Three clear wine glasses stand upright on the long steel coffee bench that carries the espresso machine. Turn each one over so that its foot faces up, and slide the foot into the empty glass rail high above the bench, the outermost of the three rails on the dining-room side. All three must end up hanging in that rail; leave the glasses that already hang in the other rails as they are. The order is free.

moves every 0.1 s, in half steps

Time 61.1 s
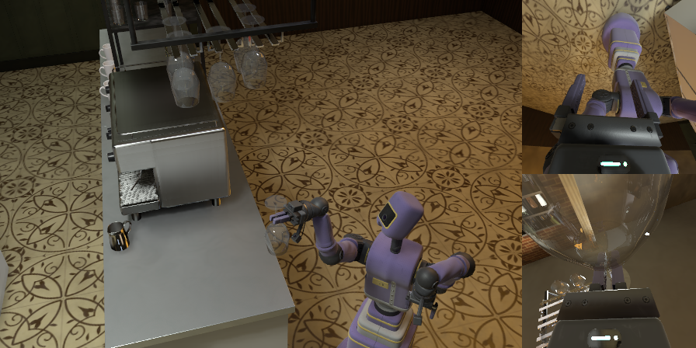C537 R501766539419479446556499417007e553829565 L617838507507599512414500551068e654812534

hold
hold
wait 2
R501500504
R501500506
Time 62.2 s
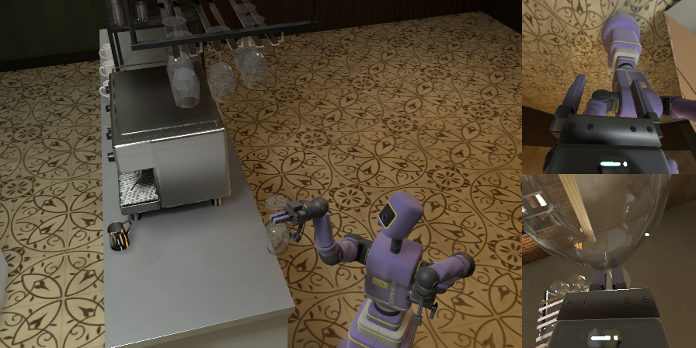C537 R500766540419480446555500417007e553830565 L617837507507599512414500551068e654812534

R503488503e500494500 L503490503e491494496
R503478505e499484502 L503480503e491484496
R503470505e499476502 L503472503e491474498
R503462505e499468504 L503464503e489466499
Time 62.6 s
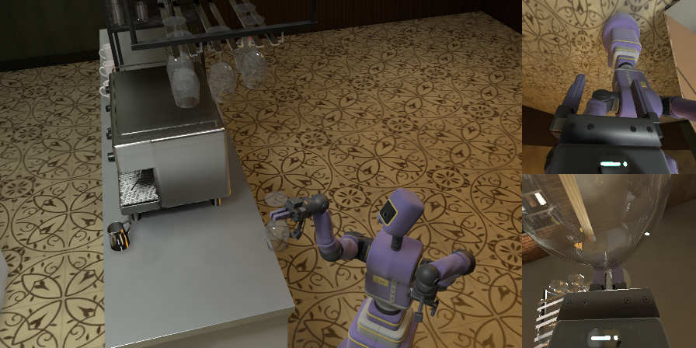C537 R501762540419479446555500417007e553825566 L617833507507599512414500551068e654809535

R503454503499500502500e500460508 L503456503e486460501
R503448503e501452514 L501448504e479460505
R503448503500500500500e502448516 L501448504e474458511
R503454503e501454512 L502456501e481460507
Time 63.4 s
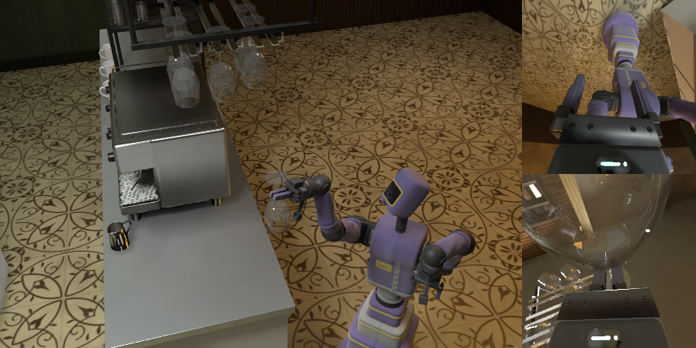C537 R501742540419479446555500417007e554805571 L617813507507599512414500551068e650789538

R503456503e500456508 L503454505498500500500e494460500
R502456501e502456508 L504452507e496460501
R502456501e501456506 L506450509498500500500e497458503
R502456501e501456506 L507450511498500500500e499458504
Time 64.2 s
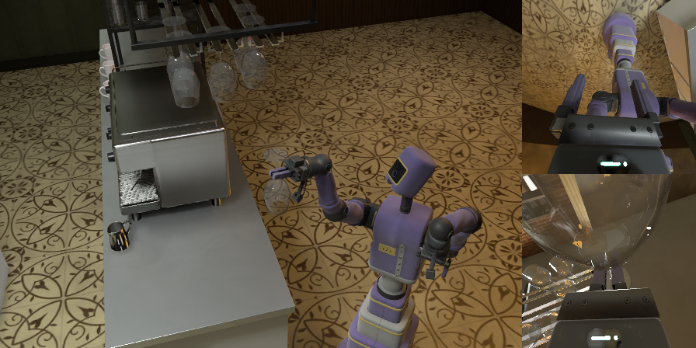C537 R501722540419479446555500417007e555785574 L618791510505600508414500551068e652769542

R502456501e501456506 L506450509e499458502
R502456501e501456506 L506450509498500500500e499458502
R502456501e502454508 L506450509e497458503
R503456503e501454506 L506450509e498458500
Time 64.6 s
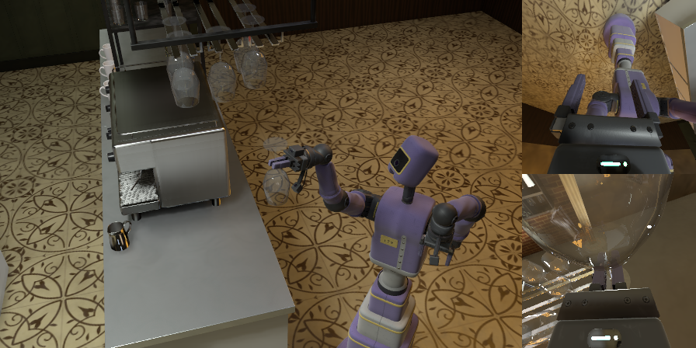C537 R500712540419479446555500417007e555775575 L619780511504600507414500551068e653758544

R505460503500500500500e500460502 L506454507499500502500e498460499
R504468501e497470497 L505464505e501464496
R502478501e495480495 L503476505e501472496
R502488501e496490499 L503486503e497484495
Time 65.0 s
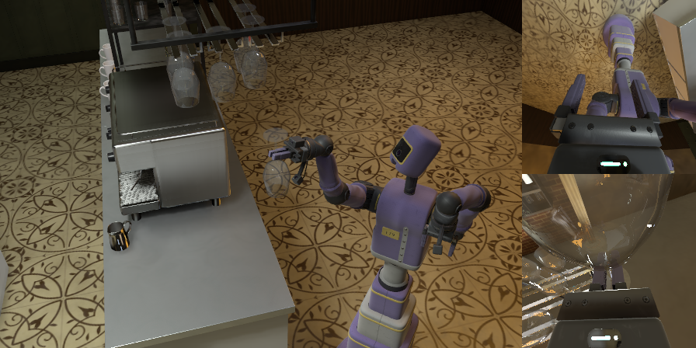C537 R501705540419479446555500417007e555768575 L620772512503600506414500551068e654749544

L503494503
hold
hold
hold
R503498503
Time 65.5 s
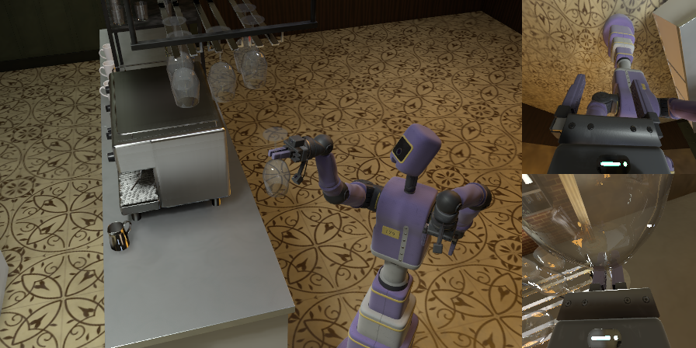C537 R500705539419479446555500417007e554767575 L620771512503600506414500551068e655749544

R503498503 L503498503
R503492503e500490502 L503492503e492496494
R503482503e501480504 L503482503e493486496
R505472505e501472504 L503474503e493476496
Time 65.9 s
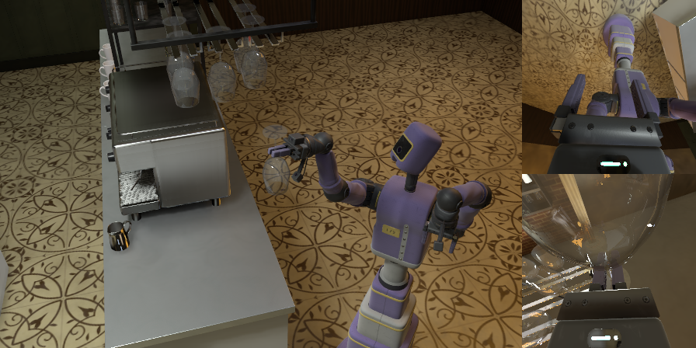C537 R500702540419479446555500417007e554765575 L620768512503600506414500551068e654747545

R505464505e501464504 L503466505e493468496
R503456503e502454508 L505456505e491464496
R503448503e505446513 L505448505498500500500e488460501
R505448503e507444513 L504446507e491458504
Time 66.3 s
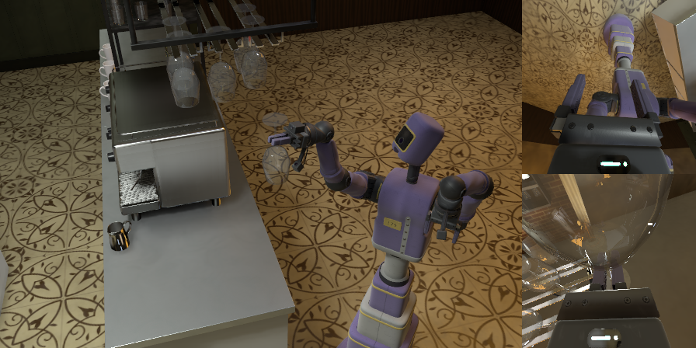C537 R500692540419479446555500417007e555755577 L620758512503600505414500551068e654739545

R505452503e504450507 L504448507498500500500e496458501
R505456503e503454505 L506450507e496458499
R503456503e501456504 L505454505500500500500e496460499
R502458501e501456504 L505454505e495460497
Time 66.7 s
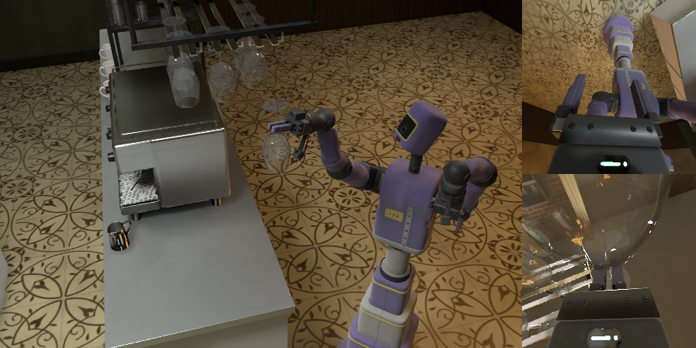C537 R500682540419479446555500417007e555745578 L620747513503600504414500551068e654728547

R503454503e503452505 L505450505500500500500e496458499
R503454503e503452505 L503450505e496458499
R505454505e503454503 L503452505500500500500e495460497
R505456503e501454504 L505452505e495460497
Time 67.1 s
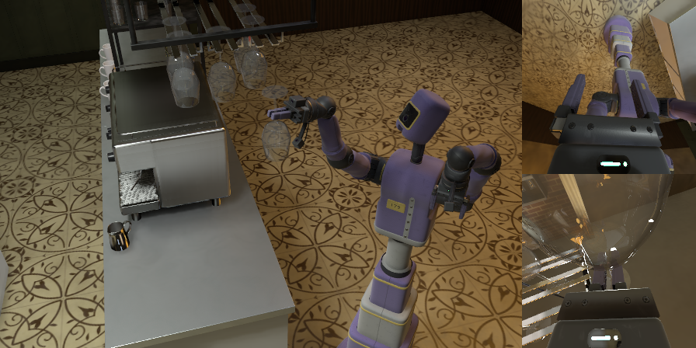C537 R500671540419479446555500417007e556734579 L621736514502600503414500551068e655718547

R505456503e501456504 L505454505500500500500e495460497
R503458503e500456502 L503454503e495460497
R503456503e503452503 L503452503e493460498
R503456503e503454503 L503454505e495460497
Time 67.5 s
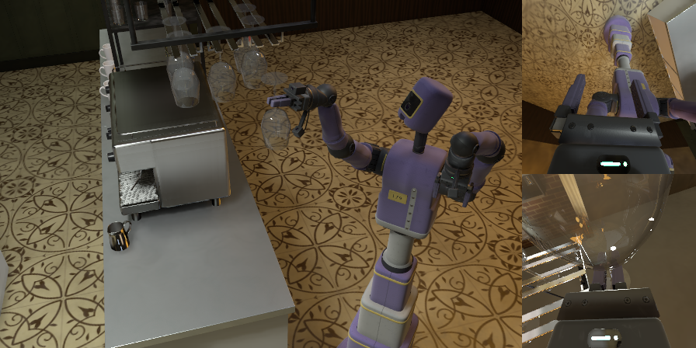C537 R500662539419479446555500417007e556724579 L621726514502600503414500551068e655708548

R505456505e500456502 L505454505500500500500e495460497
R505454505e501452506 L505452505e495460497
R503454503e503450505 L505452505e493460498
R503456503e503452503 L503454503e493460496
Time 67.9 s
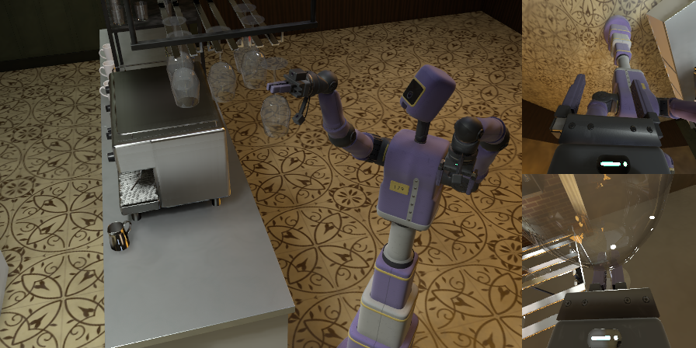C537 R500652540419479446555500417007e556714580 L621716515501600503414500551068e655698548

R505458503e500456502 L503456503e493460496
R505462503e497462497 L503460503e494460493
R503470503e494472491 L503468503500500500500e502462491
R503478503e494480493 L505478503e500474494
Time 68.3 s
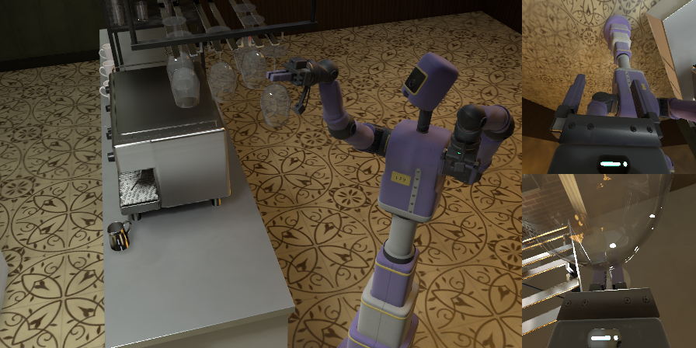C537 R500644539419479446555500417007e555706579 L621708515502600503414500551068e656688548

R505486503e498488499 L505488503e495488495
hold
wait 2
L503498503
hold
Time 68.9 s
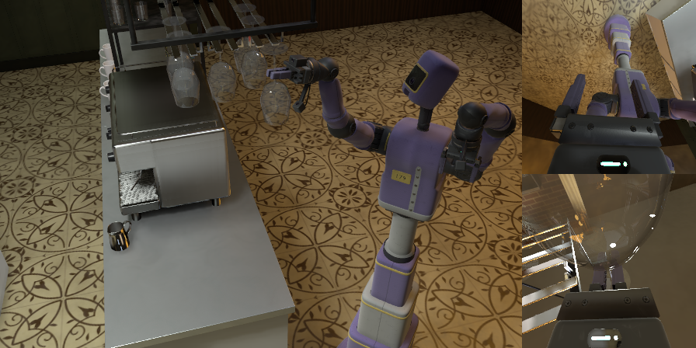C537 R500643539419479446555500417007e555705579 L621707515502600503414500551068e657686548

R503500505500500500506
R504500509
R501502514500502502490
R499502523499504502500
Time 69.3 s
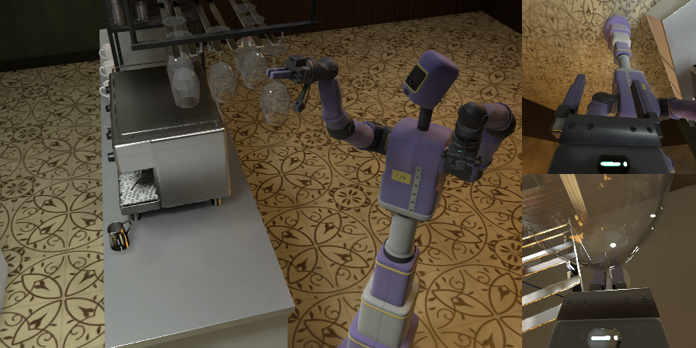C537 R500644541418478447555500416008e554706578 L621707515502600503414500551068e657686548

R498502533499506502500
R495502545499508502500
R490500552499510502500
R489500556500510500500
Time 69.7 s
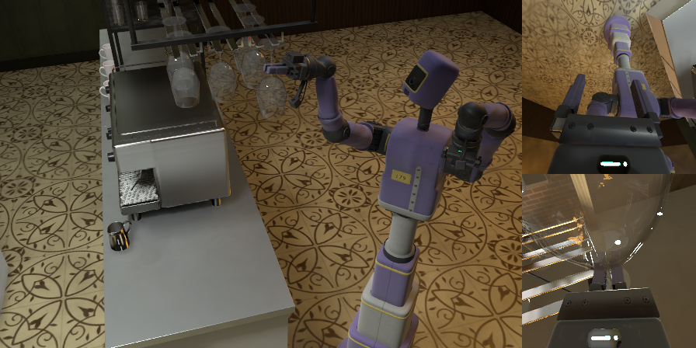C537 R498644550415477452549500413008e551709579 L621707515502600503414500551068e657686548

R488498561500512500500
R488498561500512500500
R489500556500510500500
R492500549498510500500
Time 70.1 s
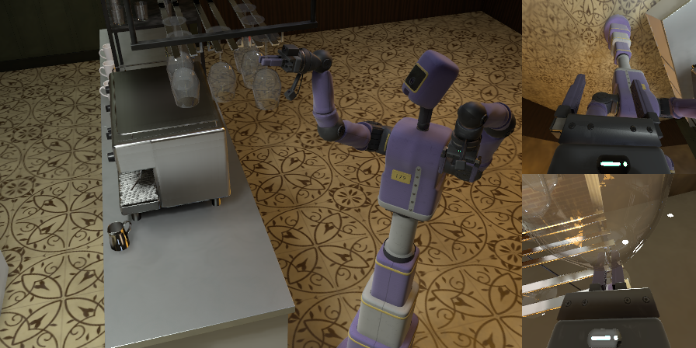C537 R494644563412477459542500409008e548710582 L621707515502600503414500551068e656686548

R494502543498510500500
R495504538500508500500
R496504534500506500500
R497504530500506500500
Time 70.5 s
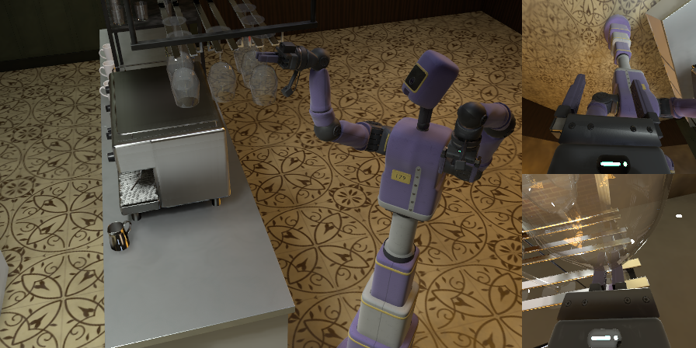C537 R492646571410477464537500407008e545711583 L621707515502600503414500551068e656686548

R500504525
R500502518500504500500
R503500512
hold
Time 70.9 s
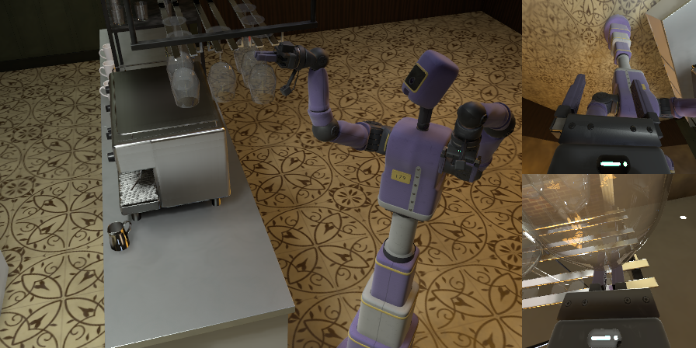C537 R491646574409477466535500406008e544712584 L621707515502600503414500551068e656686548

R505500503500500500513
hold
hold
R504498501
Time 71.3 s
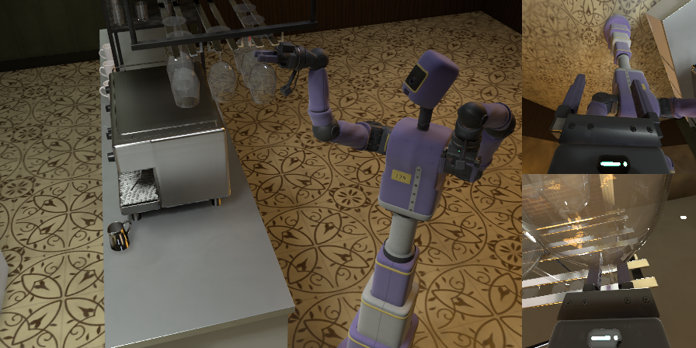C537 R492647574409477466535500406021e544712584 L621707515502600503414500551068e656686548

R504498501
hold
R509498504500500500504
R518498508
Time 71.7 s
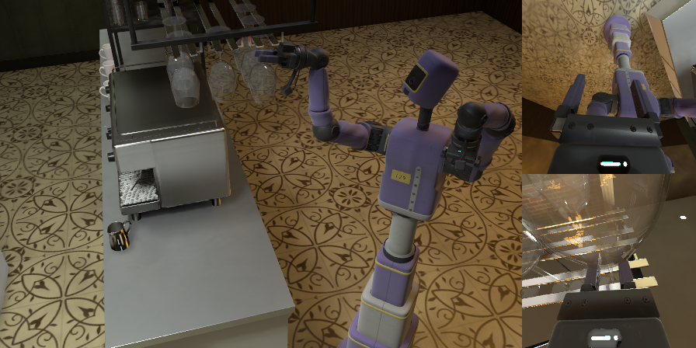C537 R492647574409477466535500406025e544712584 L621707515502600503414500551068e656686548

R534500512500500500512
R552500518499500502500
R568502524498500507516
R577510528497500511500
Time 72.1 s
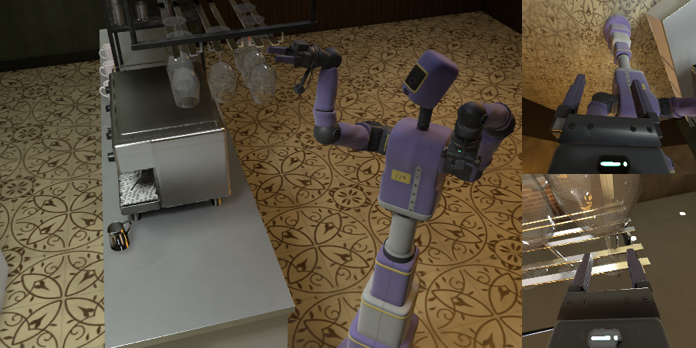C537 R504647579410474467535500406052e545713582 L621707515502600503414500551068e656686548

R575518529494500518514
R566524525492500525500
R550526519490500525504
R532520513492500518500
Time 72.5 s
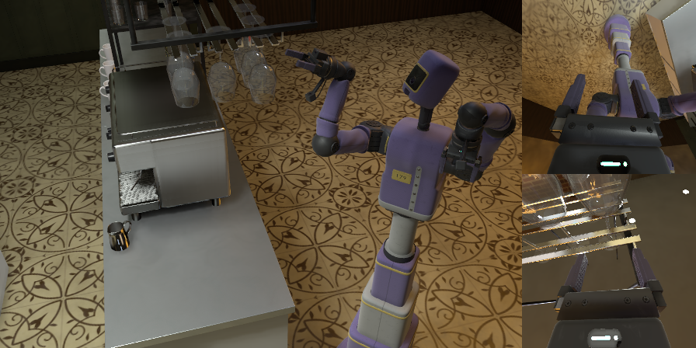C537 R517653583416457469535500406068e543722578 L621707515502600503414500551068e656686548

R519510510495500512500
hold
hold
R505498503
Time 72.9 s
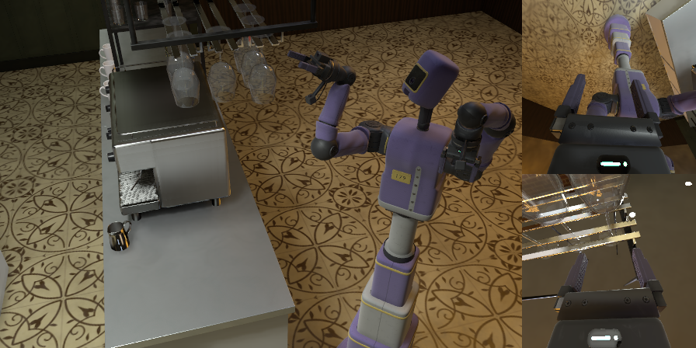C537 R518654584417453469535500406068e543724578 L621707515502600503414500551068e656686548

hold
R504500501
hold
hold
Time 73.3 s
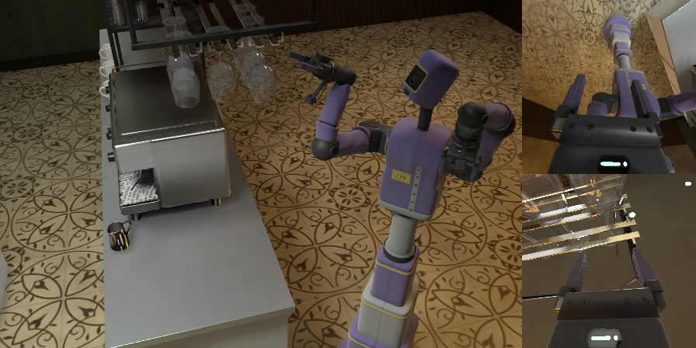C537 R518654584417453469535500406068e543725577 L621707515502600503414500551068e656686548

hold
hold
hold
hold
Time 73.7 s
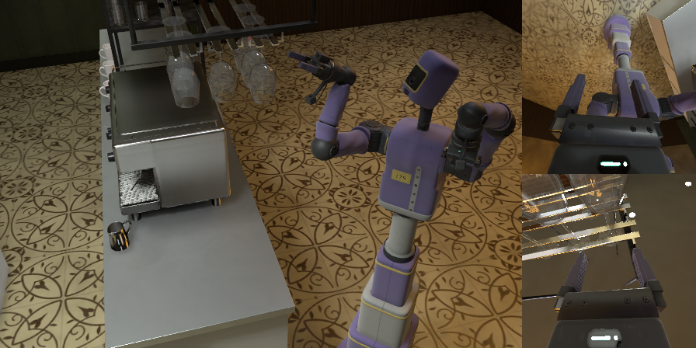C537 R518654584417453469535500406068e543725577 L621707515502600503414500551068e656686548

hold
hold
hold
hold
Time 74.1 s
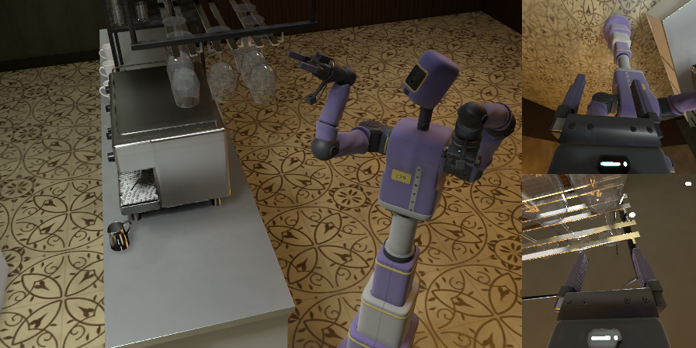C537 R518654584417453469535500406068e543725577 L621707515502600503414500551068e656686548

done
